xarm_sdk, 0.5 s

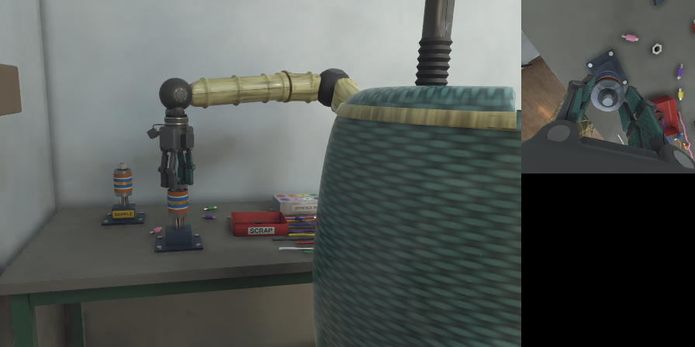R 705 -166 189, 0 0 -100, 1 -100 0, 52. Base. Camera -58 634 433, 52 -83 -20, -85 -53 3
arm.set_servo_cartesian([705.3, -165.6, 188.7, -179.9, 0.0, 0.3])
arm.set_gripper_position(391)
base.move(0.0, 0.0, 0.0)

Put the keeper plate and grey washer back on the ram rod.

arm.set_servo_cartesian([705.1, -165.5, 180.7, -179.9, 0.0, 0.3])
arm.set_gripper_position(351)
